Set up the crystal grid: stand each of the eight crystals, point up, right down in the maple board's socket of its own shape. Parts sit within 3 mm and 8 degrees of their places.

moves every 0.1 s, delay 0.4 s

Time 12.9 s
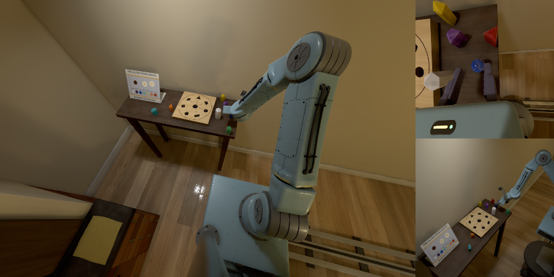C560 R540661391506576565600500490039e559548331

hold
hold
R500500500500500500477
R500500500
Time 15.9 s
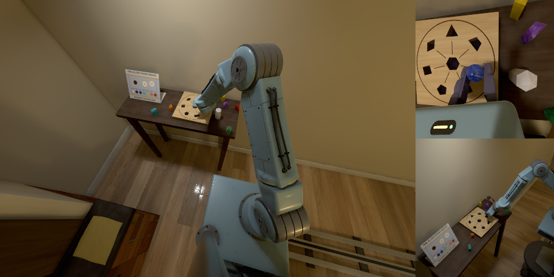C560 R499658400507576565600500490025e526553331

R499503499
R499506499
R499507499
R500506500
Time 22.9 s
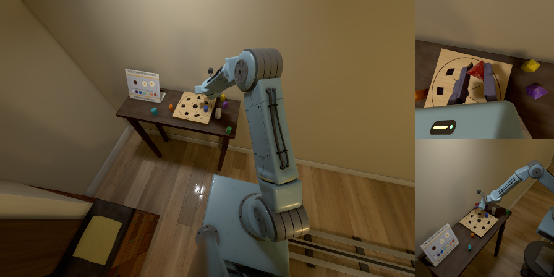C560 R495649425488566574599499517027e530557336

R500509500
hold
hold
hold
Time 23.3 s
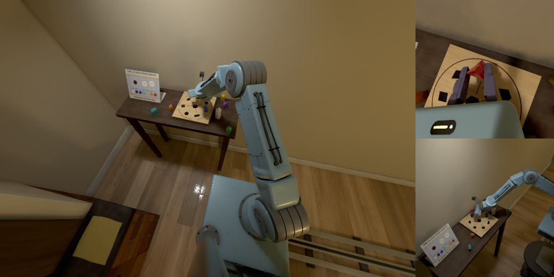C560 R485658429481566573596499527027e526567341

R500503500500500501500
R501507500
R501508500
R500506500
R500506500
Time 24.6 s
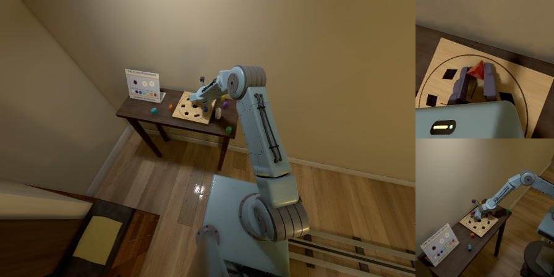C560 R485666429480566573596500527027e528574345

R500500500
R500499500
R501492500
R502482500
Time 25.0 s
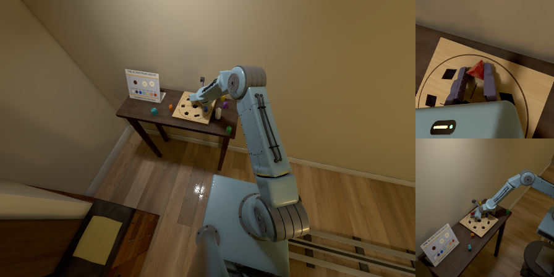C560 R485666429479566573596500527035e529574345

R500469499
R496461498500499500500
R488459493
R482466488500499500493
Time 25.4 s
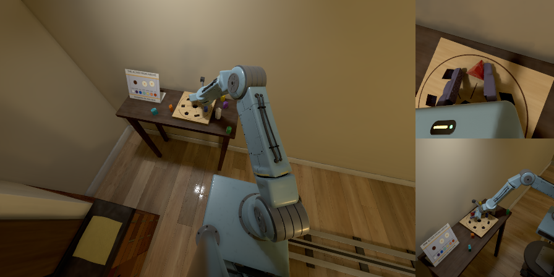C560 R485665429480566573596500527041e529573344

R472478483500498500500
R466492480500498500500
R462505477500498500500
R460513475500498500500
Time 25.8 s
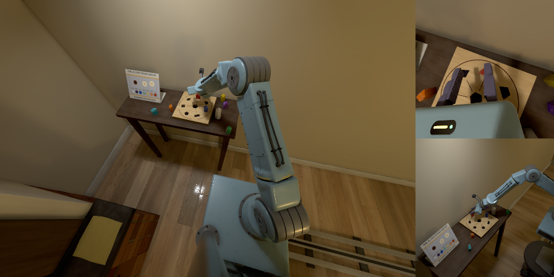C560 R483650427479565573596500528041e525562338

R460519475500498500500
R461521476500498500500
R462520477500498500500
R465518479500498500500
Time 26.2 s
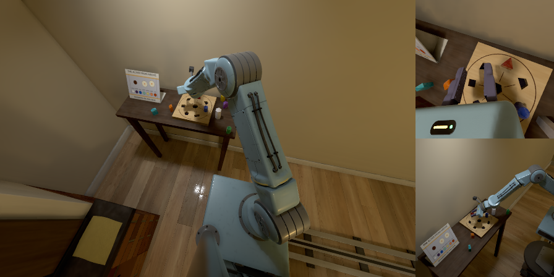C560 R470645419476565572595500531034e516557331

R473514484
R483509489500499500500
R492504495
R497502498
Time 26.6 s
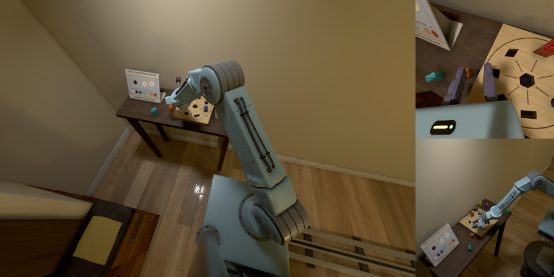C560 R453653409474565571594500534034e506563330

hold
hold
R499508503
R497516505
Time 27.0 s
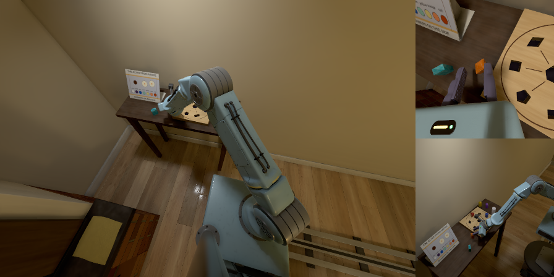C560 R444657403473565571594500535034e500566328

R497522506
R497522506500501500500
R497518505
R497513503
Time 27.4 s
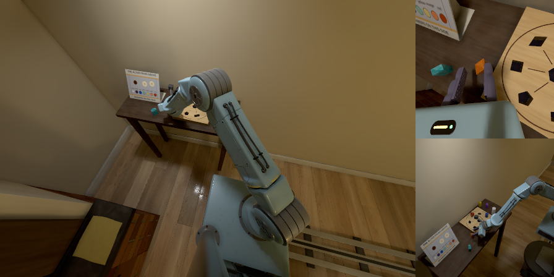C560 R444660404473565571594500535034e500567329

R498506501
hold
hold
R500499500500500500477
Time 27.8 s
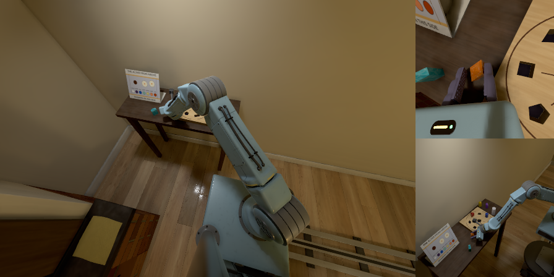C560 R442668406474566571594500534034e498575332

hold
hold
hold
hold
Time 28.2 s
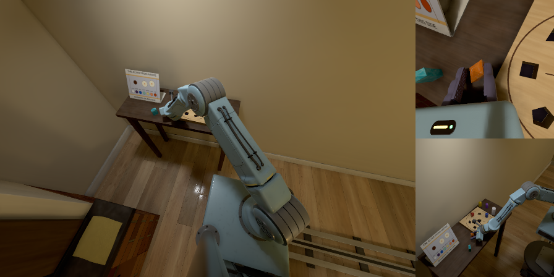C560 R442669407474565571594500535034e497577332

hold
hold
hold
R500490500500501500500
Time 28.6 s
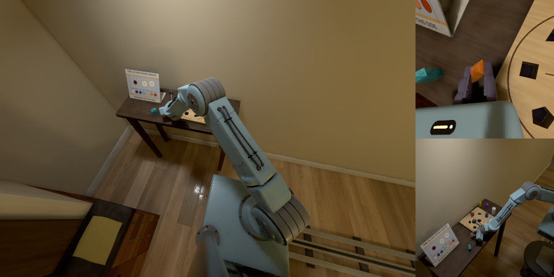C560 R442669407474566571594500535019e497577332

R502480501500504500500
R508473504500509500500
R514473509500515500500
R520479513500518500500
R523486514500519500500
R525494516500519500500
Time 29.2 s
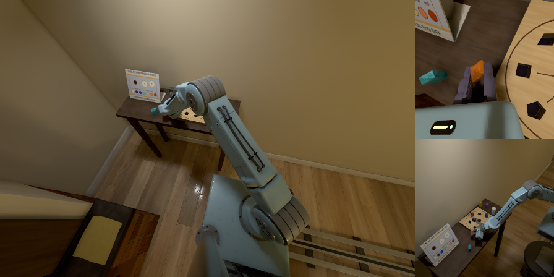C560 R443664407477565572595500531019e496574330

R526497517500518500500
R526501516500518500500
R527502516500518499500
R526504516500517499500
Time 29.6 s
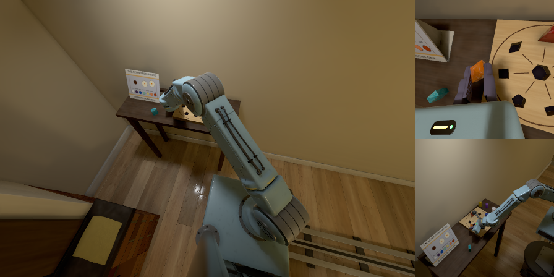C560 R452656413497565576600500504019e495570327

R525506515500515500500
R518510511500511500500
R510511506500506500500
R503508502
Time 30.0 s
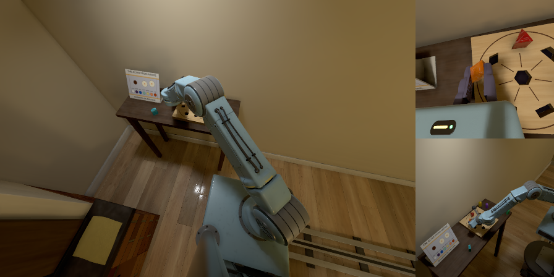C560 R463656420517566574597499477019e496574330

hold
hold
hold
R500503500500501500500
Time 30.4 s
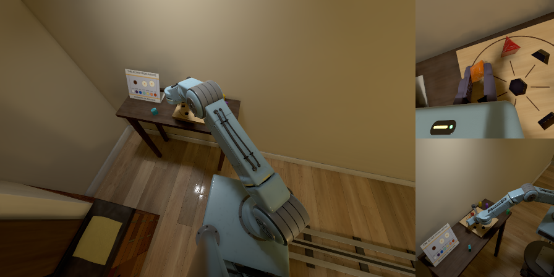C560 R470660424527566570593500464019e496580333

R500506501
R500507501
R500506501
R500506500
R500507500
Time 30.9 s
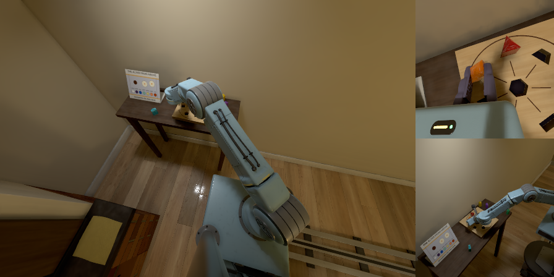C560 R470661424528566570593500463019e496582334

R500507500
R500506500
hold
R500501500
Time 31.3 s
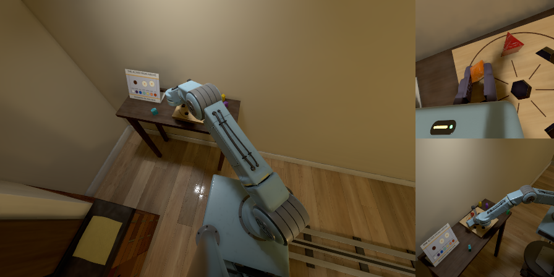C560 R470664424528566570593500463019e495584334

hold
hold
R500501500500500500514
hold
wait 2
